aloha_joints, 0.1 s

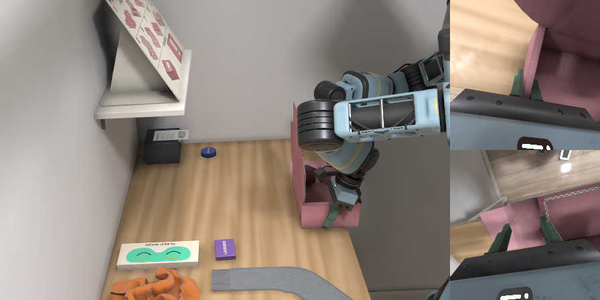R joints 48 38 -53 101 52 -96 26, 423 -225 842, -1 1 -100, -37 93 1, 60. L joints 91 5 -127 103 51 -72 -43, 365 42 800, 35 14 -93, 36 -93 0, 8. Torso joints 503. Base. Camera 79 1449 1716, 34 -83 -44, -93 -35 -5
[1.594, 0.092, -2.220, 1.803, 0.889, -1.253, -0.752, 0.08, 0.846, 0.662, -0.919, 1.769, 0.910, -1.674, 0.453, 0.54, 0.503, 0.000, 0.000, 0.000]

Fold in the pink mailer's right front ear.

[1.593, 0.086, -2.227, 1.804, 0.874, -1.256, -0.750, 0.00, 0.839, 0.617, -0.945, 1.794, 0.893, -1.720, 0.519, 0.55, 0.503, 0.000, 0.000, 0.000]
